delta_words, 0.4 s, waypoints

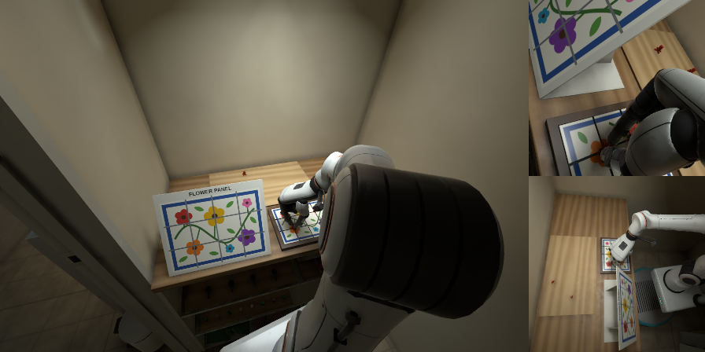R 110 602 481, 9 99 -8, -83 12 54, 0, tips 22 52 176, 23 78 178, 9 64 89, -15 61 80, -31 59 72. Base. Camera 1517, 0 62 79, 100 0 0

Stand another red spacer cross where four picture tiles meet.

R down 2 away 2 tipright 1t502511497i502488496m500500500r500500500l501499500 B500500500
